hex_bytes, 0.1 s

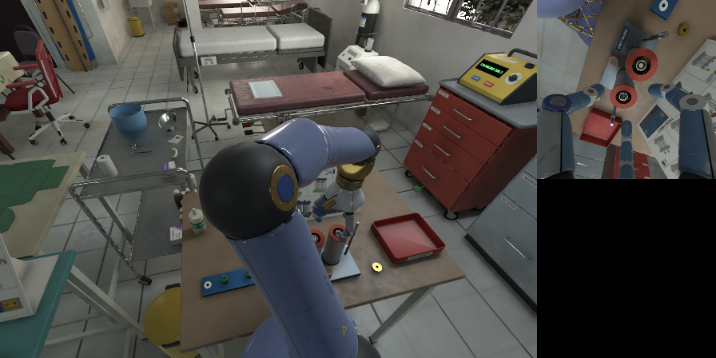R 181 539 401, 0 100 -1, -18 1 98, 71, tips 0 -43 147, 38 21 146, -38 22 147. Base. Camera 760, 0 69 73, 100 0 0

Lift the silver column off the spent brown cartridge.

7C18148AD8058058307FD800800800800800800800800800800800800
